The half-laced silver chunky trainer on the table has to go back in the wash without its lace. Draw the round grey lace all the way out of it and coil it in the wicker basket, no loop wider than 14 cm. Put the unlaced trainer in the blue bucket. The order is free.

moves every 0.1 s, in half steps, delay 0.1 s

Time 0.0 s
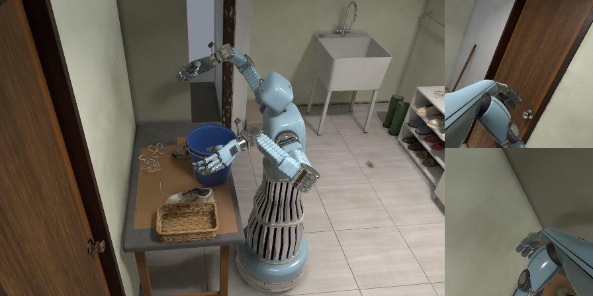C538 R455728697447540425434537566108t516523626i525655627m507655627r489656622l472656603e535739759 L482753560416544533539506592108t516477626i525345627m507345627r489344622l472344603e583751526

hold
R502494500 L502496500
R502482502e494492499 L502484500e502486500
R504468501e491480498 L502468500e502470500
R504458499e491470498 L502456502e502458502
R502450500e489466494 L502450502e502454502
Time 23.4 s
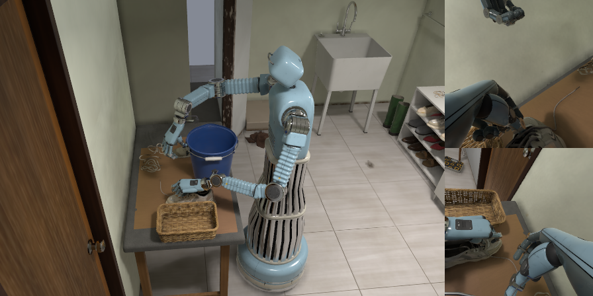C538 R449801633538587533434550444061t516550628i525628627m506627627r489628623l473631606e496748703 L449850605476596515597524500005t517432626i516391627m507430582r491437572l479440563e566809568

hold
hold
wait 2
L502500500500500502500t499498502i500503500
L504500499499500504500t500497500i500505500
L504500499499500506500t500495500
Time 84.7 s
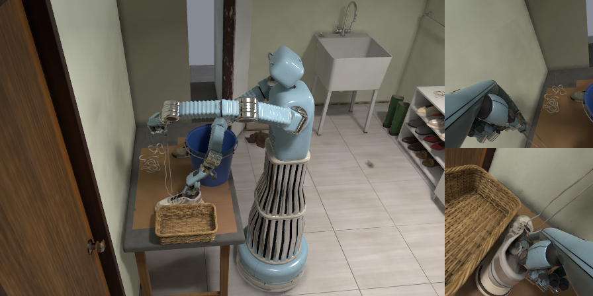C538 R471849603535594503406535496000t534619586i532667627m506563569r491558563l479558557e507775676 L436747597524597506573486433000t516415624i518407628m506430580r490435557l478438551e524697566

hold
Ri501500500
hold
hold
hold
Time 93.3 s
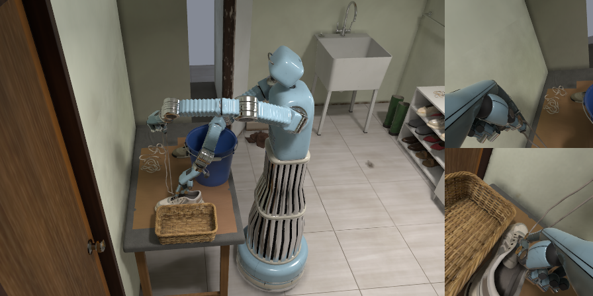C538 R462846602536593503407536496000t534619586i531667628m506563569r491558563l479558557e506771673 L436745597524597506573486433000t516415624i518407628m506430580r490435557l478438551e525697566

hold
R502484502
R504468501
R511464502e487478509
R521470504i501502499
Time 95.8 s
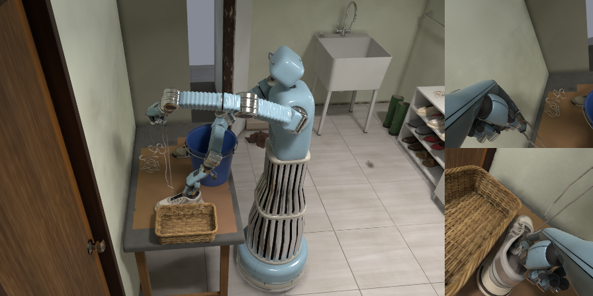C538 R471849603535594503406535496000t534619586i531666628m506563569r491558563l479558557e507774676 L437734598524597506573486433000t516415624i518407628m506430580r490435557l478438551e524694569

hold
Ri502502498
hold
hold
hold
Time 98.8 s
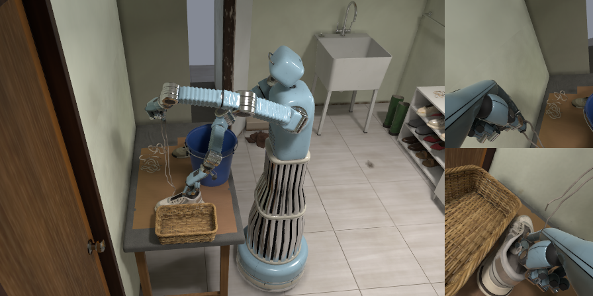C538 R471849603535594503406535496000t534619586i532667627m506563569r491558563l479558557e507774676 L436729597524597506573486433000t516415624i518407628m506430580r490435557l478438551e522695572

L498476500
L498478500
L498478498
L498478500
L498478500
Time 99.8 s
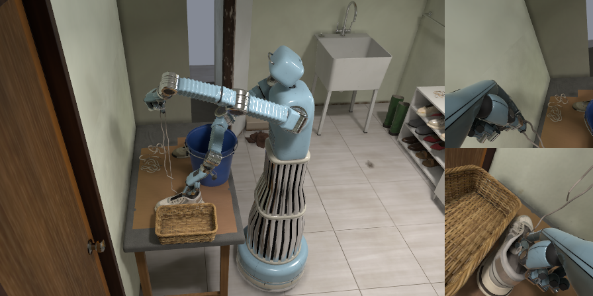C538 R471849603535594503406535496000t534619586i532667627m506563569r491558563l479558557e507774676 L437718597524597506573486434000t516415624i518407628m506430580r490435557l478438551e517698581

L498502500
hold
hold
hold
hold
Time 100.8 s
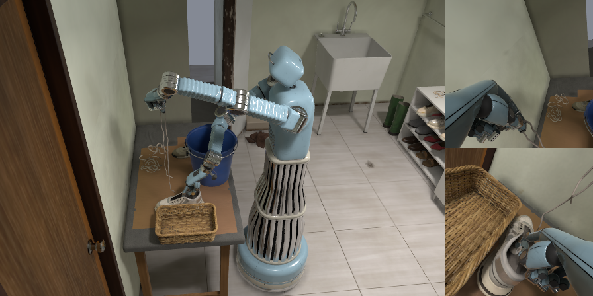C538 R471849603535594503406535496000t534619586i532667627m506563569r491558563l479558557e507774676 L437718597524597506573486433000t516415624i518407628m506430580r490435557l478438551e517698581

hold
Ri500501500
hold
hold
Ri501500500
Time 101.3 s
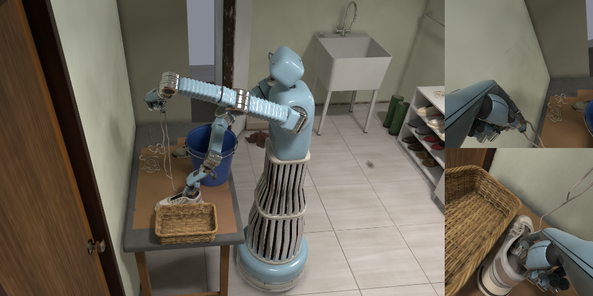C538 R471849603535594503406535496000t534619586i531667627m506563569r491558563l479558557e507774676 L437718597524597506573486433000t516415624i518407628m506430580r490435557l478438551e517698581

hold
hold
hold
hold
hold
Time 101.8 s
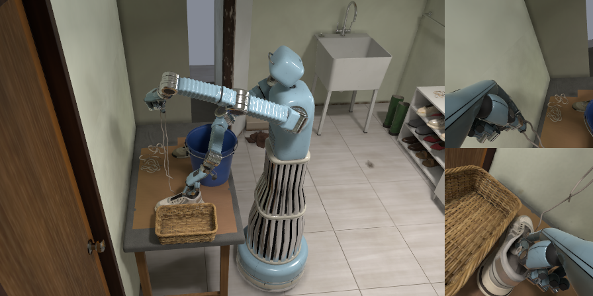C538 R471849603535594503406535496000t534619586i532667627m506563569r491558563l479558557e507774676 L437718597524597506573486433000t516415624i518407628m506430580r490435557l478438551e517698581

hold
hold
hold
hold
hold
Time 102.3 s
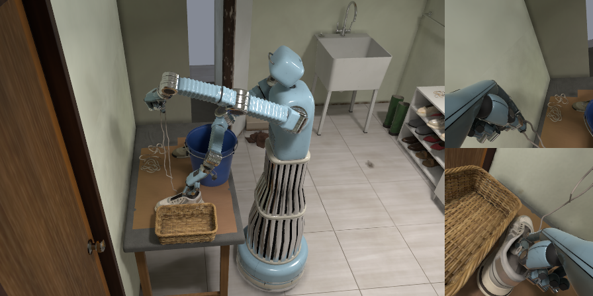C538 R471849603535594503406535496000t534619586i532667627m506563569r491558563l479558557e507774676 L437718597524597506573486433000t516415624i518407628m506430580r490435557l478438551e517698581

hold
hold
hold
hold
hold
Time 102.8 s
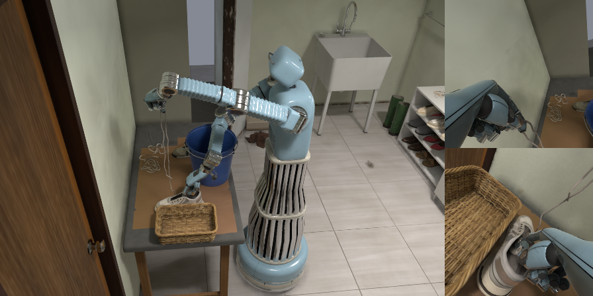C538 R471849603535594503406535496000t534619586i532667627m506563569r491558563l479558557e507774676 L437718597524597506573486433000t516415624i518407628m506430580r490435557l478438551e517698581

hold
hold
hold
Ri502501499
hold
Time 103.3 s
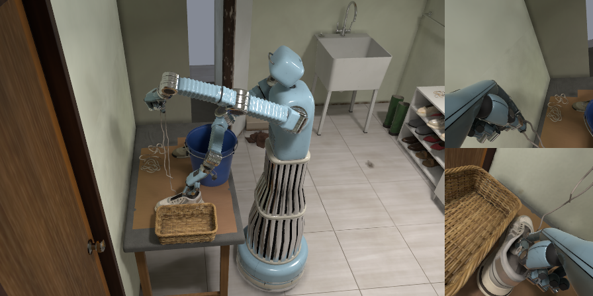C538 R471849603535594503406535496000t534619586i532667627m506563569r491558563l479558557e507774676 L437718597524597506573486433000t516415624i518407628m506430580r490435557l478438551e517698581

hold
Ri501501500
hold
hold
hold
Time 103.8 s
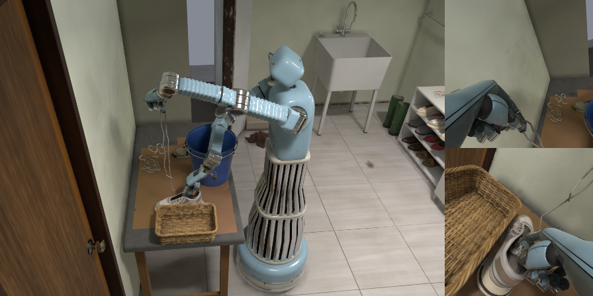C538 R471849603535594503406535496000t534619586i532667627m506563569r491558563l479558557e507774676 L437718597524597506573486433000t516415624i518407628m506430580r490435557l478438551e517698581

hold
hold
hold
hold
hold
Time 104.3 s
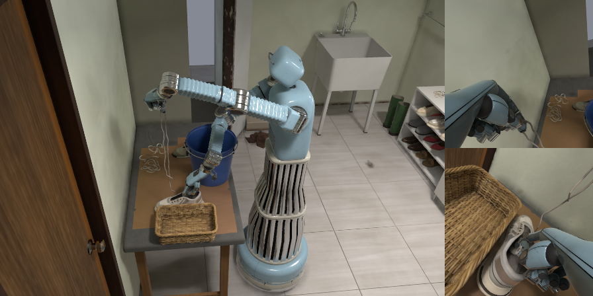C538 R471849603535594503406535496000t534619586i532667627m506563569r491558563l479558557e507774676 L437718597524597506573486433000t516415624i518407628m506430580r490435557l478438551e517698581

hold
hold
hold
Ri500500499
hold
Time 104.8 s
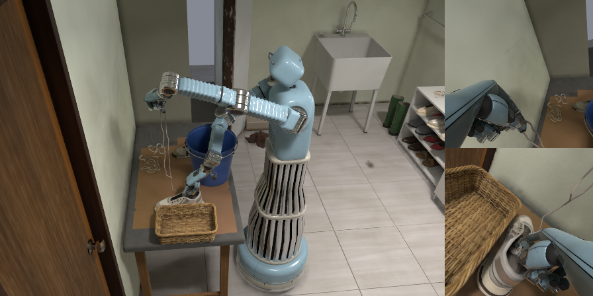C538 R471849603535594503406535496000t534619586i532667627m506563569r491558563l479558557e507774676 L437718597524597506573486433000t516415624i518407628m506430580r490435557l478438551e517698581

hold
hold
Ri501500500
Ri501499501
hold
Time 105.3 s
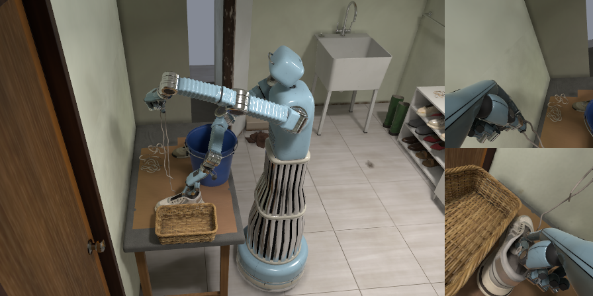C538 R471849603535594503406535496000t534619586i532667626m506563569r491558563l479558557e507774676 L437718597524597506573486433000t516415624i518407628m506430580r490435557l478438551e517698581

hold
R502508502
hold
Ri501500500
hold
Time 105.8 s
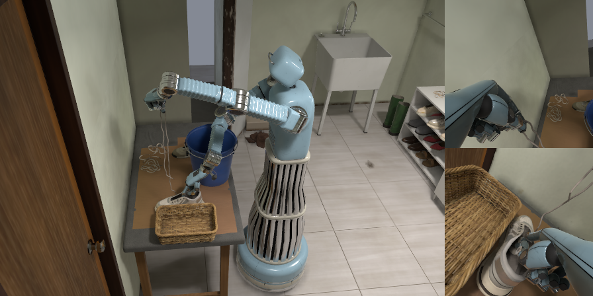C538 R471849603535594503406535496000t534619586i532666627m506563569r491558563l479558557e507774676 L437718597524597506573486433000t516415624i518407628m506430580r490435557l478438551e517698581

hold
Ri500500501
hold
hold
hold
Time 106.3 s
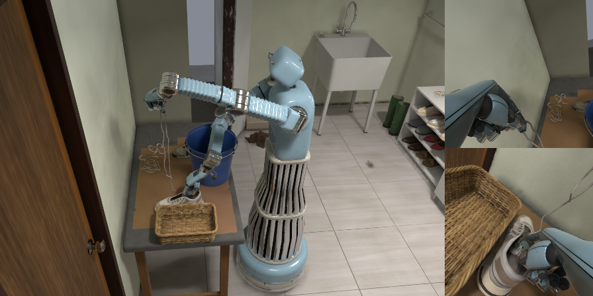C538 R471849603535594503406535496000t534619586i532667627m506563569r491558563l479558557e507774676 L437718597524597506573486433000t516415624i518407628m506430580r490435557l478438551e517698581

Ri501500500
hold
hold
hold
Ri501500499
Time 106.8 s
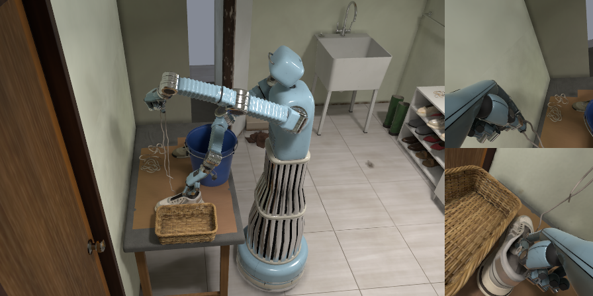C538 R471849603535594503406535496000t534619586i532667628m506563569r491558563l479558557e507774676 L437718597524597506573486433000t516415624i518407628m506430580r490435557l478438551e517698581

hold
hold
hold
hold
Ri501500501
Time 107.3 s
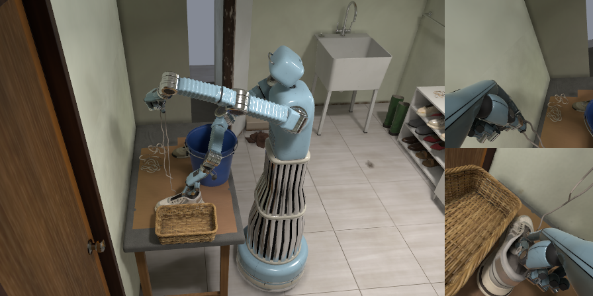C538 R471849603535594503406535496000t534619586i532667627m506563569r491558563l479558557e507774676 L437718597524597506573486433000t516415624i518407628m506430580r490435557l478438551e517698581

hold
hold
hold
hold
hold
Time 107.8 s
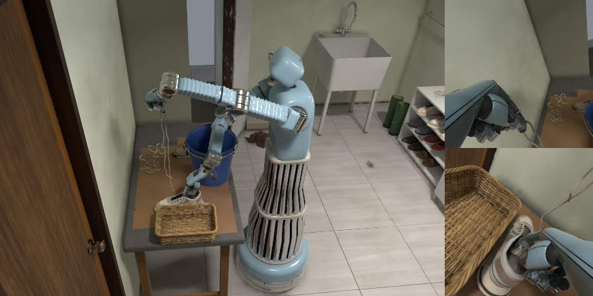C538 R471849603535594503406535496000t534619586i532667627m506563569r491558563l479558557e507774676 L437718597524597506573486433000t516415624i518407628m506430580r490435557l478438551e517698581

hold
hold
hold
Ri501500499
hold
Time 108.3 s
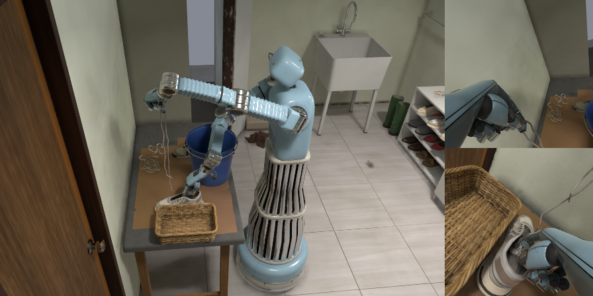C538 R471849603535594503406535496000t534619586i532667627m506563569r491558563l479558557e507774676 L437718597524597506573486433000t516415624i518407628m506430580r490435557l478438551e517698581

hold
hold
Ri500499501
hold
hold
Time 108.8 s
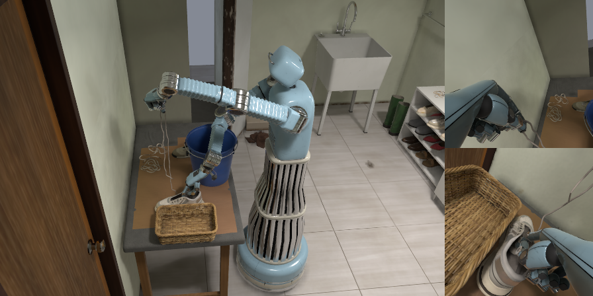C538 R471849603535594503406535496000t534619586i532666627m506563569r491558563l479558557e507774676 L437718597524597506573486433000t516415624i518407628m506430580r490435557l478438551e517698581

Ri501500501
hold
hold
Ri501500500
hold
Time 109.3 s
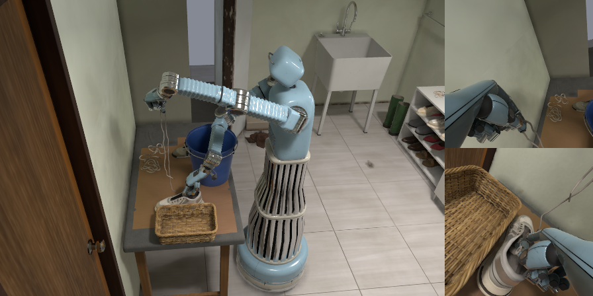C538 R471849603535594503406535496000t534619586i532667628m506563569r491558563l479558557e507774676 L437718597524597506573486433000t516415624i518407628m506430580r490435557l478438551e517698581

hold
R502492502 L498494498505500505500
R502470502 L499484496510500510500
R502440500e481466508 L505472495516500517500
R504422501e476458511 L507462496521500524500
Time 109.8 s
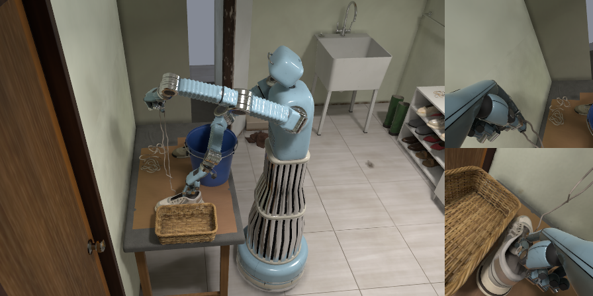C538 R471845603537593503407537496000t534619586i533667627m506563569r491558563l479558557e505771677 L436716597519598511574494433000t516415624i518407628m506430580r490435557l478438551e523693573

R506416501i499500500e480458510 L507460496523502526500
R504418501e483460507 L505464495523500524500
R502432500 L504470497518500519500
R502452500 L504480499513500514500
R500476502 L502490502
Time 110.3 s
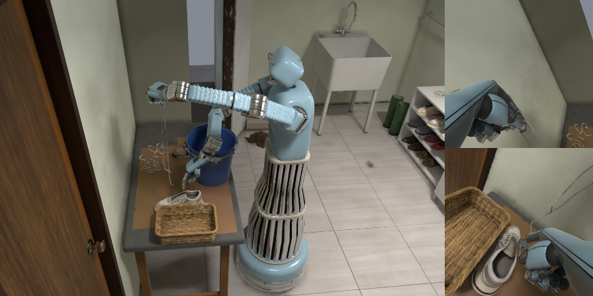C538 R472824603537593503407537496000t534619586i532667627m506563569r491558563l479558557e501762679 L437707597498596529572521434000t516415624i518407628m506430580r490435557l478438551e533691560

R500492502 L500496500
hold
R500500500
hold
hold
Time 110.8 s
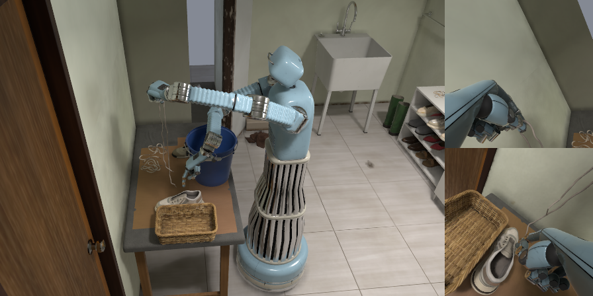C538 R472822603537593503407537496000t534619586i532667627m506563569r491558563l479558557e500761679 L437706597497595531572524434000t516415624i518407628m506430580r490435557l478438551e534691559

L502500502
L505500503
hold
hold
hold
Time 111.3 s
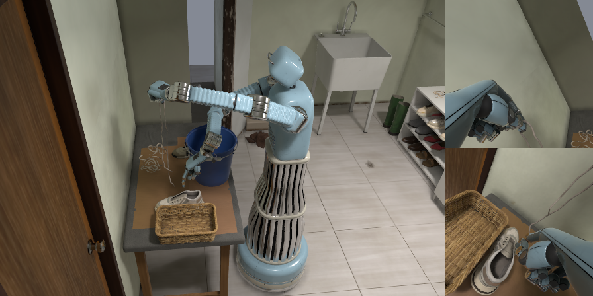C538 R472822603537593503407537496000t534619586i532667627m506563569r491558563l479558557e501761679 L437706597497595531572524434000t516415624i518407628m506430580r490435557l478438551e534691559

hold
hold
Rt500497505i499499500m500500501
Rt498483522i494496501m500500503
Rt492448540i489492501m501503506r500501502l501501501
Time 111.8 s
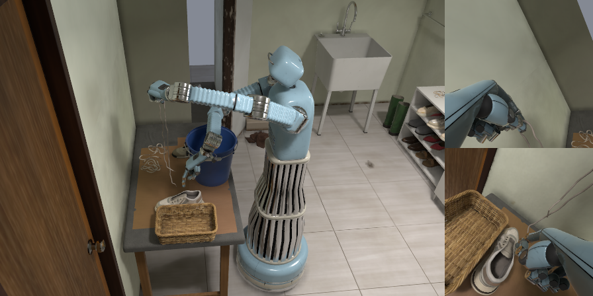C538 R472822603537593503407537496000t534615593i530665628m506563570r491558563l479558557e501761679 L437706597497595531572524434000t516415624i518407628m506430580r490435557l478438551e534691559

Rt487421536i490492500m501502506r500503506l501501502
Rt484426519i491493499m501505509l501502505
Rt489455503m500503507r500501504
Rt494477496m500503505r500501502l501502503
Rm500502502r499501502
